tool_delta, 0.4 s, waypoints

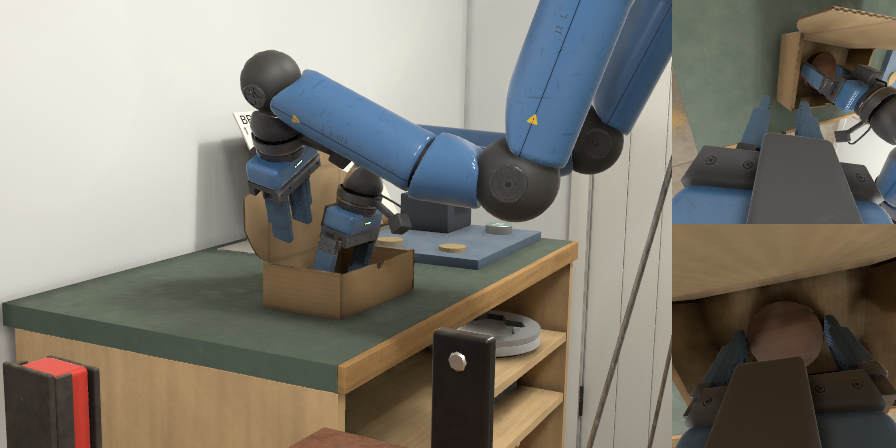R 5 345 1483, -22 97 14, 54 0 84, 94. L -58 224 1318, 9 87 49, 55 -46 70, 34. Base. Camera 371, 0 17 99, 100 -1 0

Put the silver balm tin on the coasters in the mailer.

R515501440 L500500500 B500500500
